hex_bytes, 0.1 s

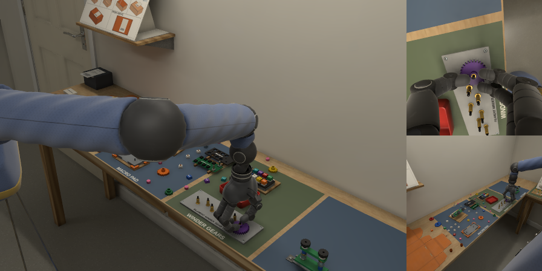R 117 878 1015, 0 100 0, -86 0 -51, 14, tips 0 -19 158, 15 18 160, -15 17 160. Base. Camera 1699, 1 49 87, 100 -1 0

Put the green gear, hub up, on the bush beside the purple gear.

7FD8007A7800800800E77800800800800800800800800800800800800
